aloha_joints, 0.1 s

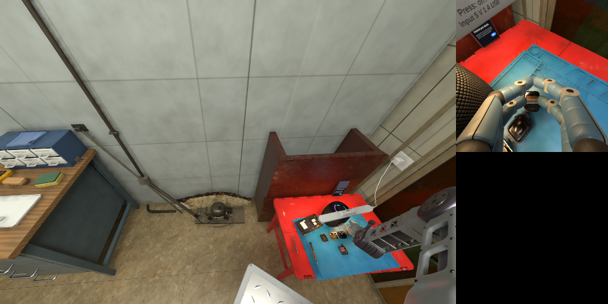R joints 24 92 84 -9 -40 91, 854 -241 61, 67 -18 -72, -27 -96 0, 0, tips 18 -4 146, 18 9 146, -18 16 147, -18 -17 147. Torso joints 491. Base. Camera 239 230 965, 61 35 -71, 50 -87 0
[0.412, 1.610, 1.462, -0.156, -0.700, 1.590, 0.00, 0.018, -0.004, 0.146, 0.018, 0.009, 0.146, -0.018, 0.016, 0.147, -0.018, -0.017, 0.147, 0.491, 0.000, 0.000, 0.000]

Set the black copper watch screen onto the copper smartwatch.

[0.411, 1.639, 1.436, -0.155, -0.704, 1.590, 0.00, 0.018, -0.003, 0.144, 0.018, 0.006, 0.144, -0.018, 0.010, 0.145, -0.018, -0.011, 0.145, 0.491, 0.000, 0.000, 0.000]
